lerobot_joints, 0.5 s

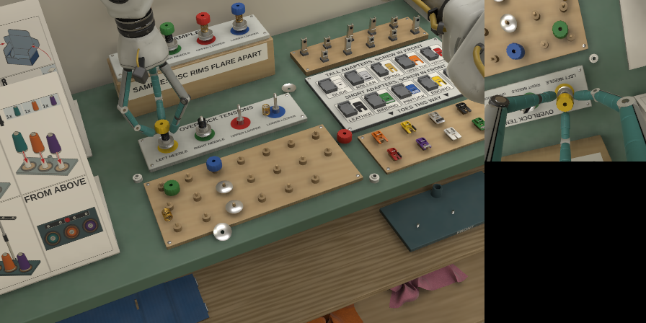R joints 28 92 -34 66 -86 83 -168, 394 -711 56, 0 0 -100, 80 -60 0, 32, tips 0 -23 199, 20 11 200, -19 12 199. Torso joints 350. Base. Camera 368 112 732, -10 -71 -70, -97 22 -9
{"j1.pos": 27.7, "j2.pos": 91.7, "j3.pos": -34.2, "j4.pos": 66.4, "j5.pos": -85.5, "j6.pos": 82.6, "j7.pos": -167.7, "grip.pos": 18, "thumb_x.pos": 0.0, "thumb_y.pos": -22.7, "thumb_z.pos": 199.3, "index_x.pos": 19.6, "index_y.pos": 11.0, "index_z.pos": 199.5, "middle_x.pos": -19.3, "middle_y.pos": 11.6, "middle_z.pos": 199.4, "t1.pos": 350.1, "forward.pos": 0.0, "left.pos": 0.0, "turn_left.pos": 0.0}

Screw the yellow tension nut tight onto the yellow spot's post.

{"j1.pos": 27.3, "j2.pos": 91.9, "j3.pos": -34.2, "j4.pos": 66.5, "j5.pos": -85.0, "j6.pos": 82.0, "j7.pos": -140.8, "grip.pos": 13, "thumb_x.pos": 0.0, "thumb_y.pos": -21.1, "thumb_z.pos": 199.4, "index_x.pos": 16.2, "index_y.pos": 8.7, "index_z.pos": 199.6, "middle_x.pos": -12.4, "middle_y.pos": 7.4, "middle_z.pos": 199.4, "t1.pos": 350.1, "forward.pos": 0.0, "left.pos": 0.1, "turn_left.pos": 0.0}
